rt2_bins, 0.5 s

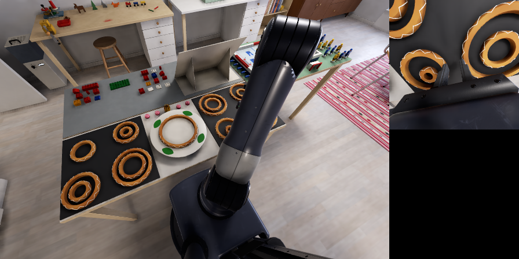R 355 -317 51, 0 1 -100, 1 -100 -1, 29. Base. Camera 5 124 694, 50 -22 -84, -40 -92 0

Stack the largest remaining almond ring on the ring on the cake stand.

0 121 103 125 128 128 128 188 128 128 128
